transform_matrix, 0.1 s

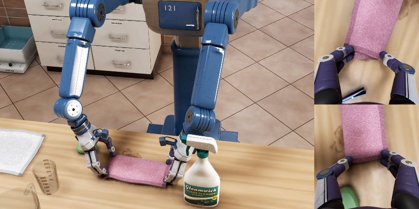R 673 -169 21, 9 46 -88, 99 -12 4, 66, tips 0 -42 145, 12 41 147, -12 41 146. L 676 40 22, 11 -39 -91, -98 -20 -3, 61, tips 0 40 145, 12 -37 146, -12 -40 146. Camera 1586 227 1113, -73 -17 -66, -19 98 -5
right matrix: 0.092 0.992 0.090 0.673 0.879 -0.124 0.461 -0.169 0.469 0.037 -0.883 0.021; gripper: 0.066; thumb: 0.000 -0.042 0.145; index: 0.012 0.041 0.147; middle: -0.012 0.041 0.146
left matrix: 0.172 -0.979 0.113 0.676 -0.898 -0.203 -0.391 0.040 0.406 -0.034 -0.913 0.022; gripper: 0.061; thumb: 0.000 0.040 0.145; index: 0.012 -0.037 0.146; middle: -0.012 -0.040 0.146

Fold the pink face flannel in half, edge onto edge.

right matrix: 0.076 0.994 0.083 0.673 0.877 -0.106 0.469 -0.168 0.474 0.037 -0.880 0.019; thumb: 0.000 -0.041 0.146; middle: -0.012 0.041 0.147
left matrix: 0.174 -0.979 0.106 0.676 -0.897 -0.202 -0.393 0.039 0.406 -0.026 -0.914 0.019; thumb: 0.000 0.039 0.145; index: 0.012 -0.038 0.146; middle: -0.012 -0.040 0.147
